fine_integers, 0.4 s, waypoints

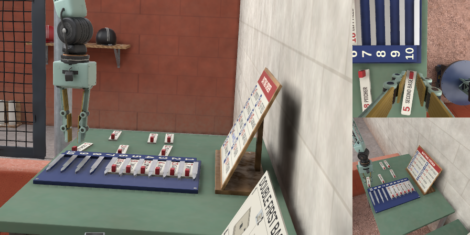R 560 -254 64, 0 0 -100, -99 14 0, 30. Camera 1005 -2039 489, -6 98 -19, 100 7 4
56035,-25365,6433,20604,-23714,18,2999

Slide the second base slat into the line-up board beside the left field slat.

55956,-25313,3779,20607,-23711,6,2999
